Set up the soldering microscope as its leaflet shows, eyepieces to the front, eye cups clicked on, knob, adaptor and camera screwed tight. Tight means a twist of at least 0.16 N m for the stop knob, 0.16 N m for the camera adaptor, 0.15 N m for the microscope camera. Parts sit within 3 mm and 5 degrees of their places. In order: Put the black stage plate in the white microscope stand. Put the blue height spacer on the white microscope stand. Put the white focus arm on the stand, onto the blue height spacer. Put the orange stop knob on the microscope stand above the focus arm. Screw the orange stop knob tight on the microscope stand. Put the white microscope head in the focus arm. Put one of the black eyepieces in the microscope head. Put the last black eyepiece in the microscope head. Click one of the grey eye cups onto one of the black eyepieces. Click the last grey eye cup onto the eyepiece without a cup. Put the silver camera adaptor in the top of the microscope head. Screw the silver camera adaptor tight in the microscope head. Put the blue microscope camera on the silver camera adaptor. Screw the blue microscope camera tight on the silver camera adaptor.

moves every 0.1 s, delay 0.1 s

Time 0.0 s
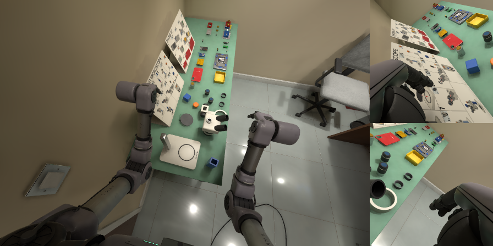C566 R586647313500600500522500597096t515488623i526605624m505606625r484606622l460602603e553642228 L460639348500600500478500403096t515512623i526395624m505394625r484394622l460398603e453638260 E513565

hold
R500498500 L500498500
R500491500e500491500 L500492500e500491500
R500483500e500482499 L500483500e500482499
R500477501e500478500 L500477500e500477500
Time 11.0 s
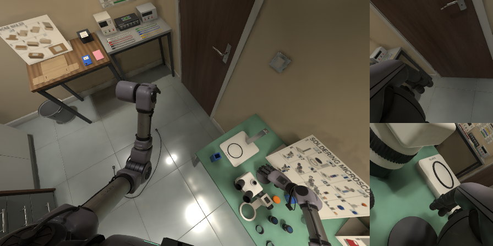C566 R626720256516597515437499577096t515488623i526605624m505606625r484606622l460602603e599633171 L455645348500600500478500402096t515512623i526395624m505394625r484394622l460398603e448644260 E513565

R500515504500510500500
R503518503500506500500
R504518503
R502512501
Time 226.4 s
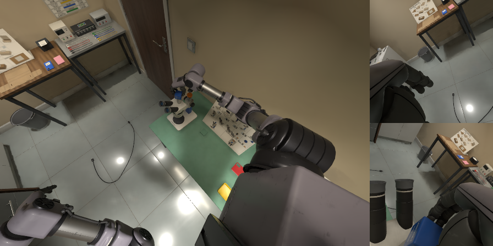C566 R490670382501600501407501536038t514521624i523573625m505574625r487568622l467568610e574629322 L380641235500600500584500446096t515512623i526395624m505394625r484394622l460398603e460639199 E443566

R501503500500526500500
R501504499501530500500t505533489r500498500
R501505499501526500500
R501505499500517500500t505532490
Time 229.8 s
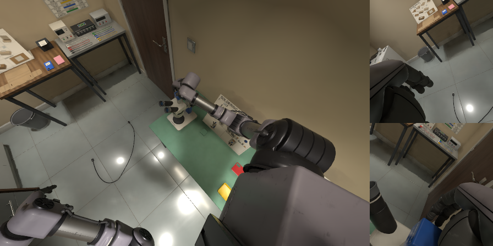C566 R490668381500600501440500580059t515510624i524583626m505584626r486585622l464583610e568639313 L380642235500600500584500446096t515512623i526395624m505394625r484394622l460398603e460641199 E443566

R512482490501500501500
R519489481501499501500
R524494473501499501500
R528502468501499501500
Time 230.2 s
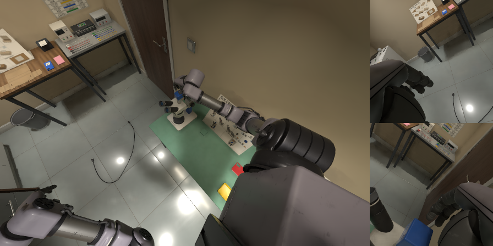C566 R497661375499600503439497579059t515510624i524583626m505584626r486584622l464584610e583634314 L380642235500600500584500446096t515512623i526395624m505394625r484394622l460398603e460641199 E443566

R531510466500499500500
R532516465499500499500
R529519466
R527520467498501499500
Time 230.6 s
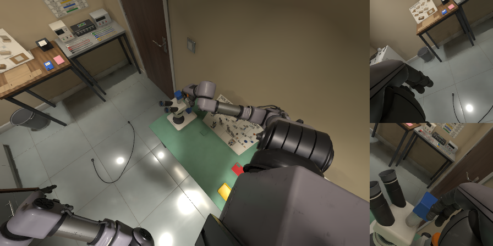C566 R509664361500600503439497579059t515510624i524583626m505584626r486584622l464584610e604622311 L380641235500600500584500446096t515512623i526395624m505394625r484394622l460398603e460639199 E443566

R526519468
R522516472498500499500
R518512477
R510506488
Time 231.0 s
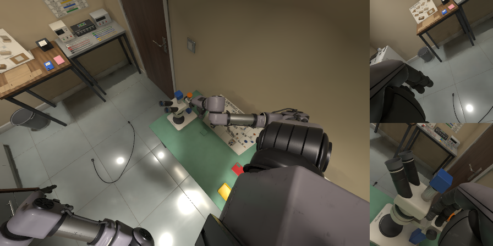C566 R520673347501600501440499580059t515510624i524583626m505584626r486584622l464584610e614619303 L380642235500600500584500446096t515512623i526395624m505394625r484394622l460398603e460641199 E443566

hold
R500501500
hold
hold
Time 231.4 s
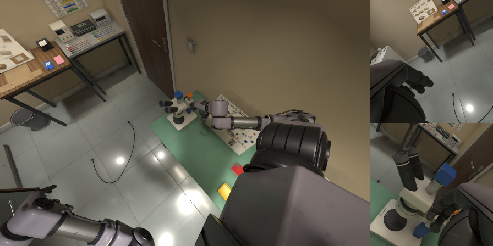C566 R522674345501600501440500580059t515510624i524583626m505584626r486584622l464584610e615618302 L380642235500600500584500446096t515512623i526395624m505394625r484394622l460398603e460641199 E443566

hold
hold
hold
hold
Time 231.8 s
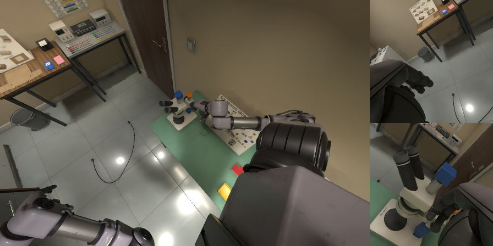C566 R522674345501600501440500580059t515510624i524583626m505584626r486584622l464584610e615618302 L380642235500600500584500446096t515512623i526395624m505394625r484394622l460398603e460641199 E443566

hold
hold
hold
hold
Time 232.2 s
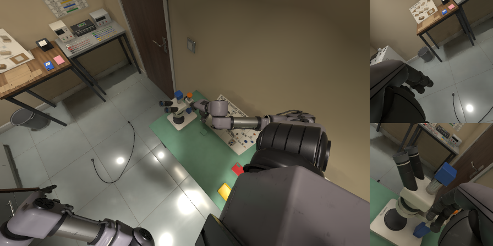C566 R522674345501600501440500580059t515510624i524583626m505584626r486584622l464584610e615618302 L380642235500600500584500446096t515512623i526395624m505394625r484394622l460398603e460641199 E443566

done
